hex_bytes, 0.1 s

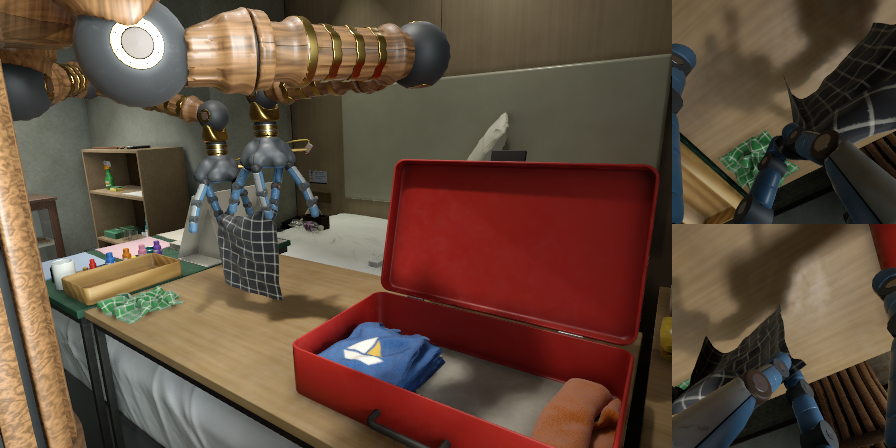R -169 205 1053, 0 100 0, -36 0 -93, 0, tips 0 -4 181, 116 0 177, -2 11 183, -116 0 177. L -329 251 1185, 0 100 0, 89 0 -45, 0, tips 0 11 182, 116 0 177, -1 -7 182, -115 0 177. Base. Camera 502, -1 23 97, 100 4 0

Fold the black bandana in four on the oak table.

7ED831806800800800FFF8008008008008008008008008008008008007D07EA83F7FD7FE80FFFF800800800800800800800800800800800800800800800
